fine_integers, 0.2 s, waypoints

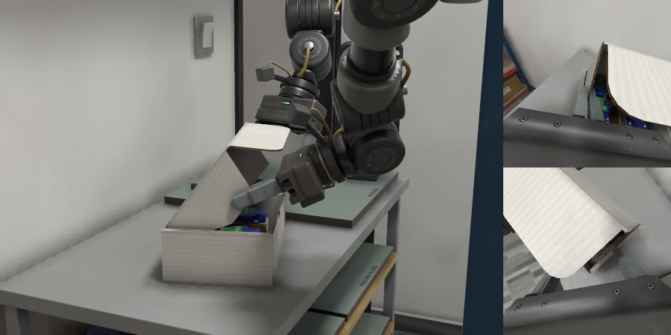R 543 -62 140, 32 42 -85, 79 -61 0, 90. L 594 116 132, 89 -10 -44, -10 -99 2, 2. Base. Camera 573 1090 424, 1 -97 -24, -100 -1 0
54314,-6239,14026,-25190,-12330,-7174,9024,59358,11567,13246,26089,-1228,16178,219,0,0,0

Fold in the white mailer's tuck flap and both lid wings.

54336,-6178,14005,-25165,-12362,-7180,9009,59332,11587,13108,26142,-1252,16045,21,-2,0,-1
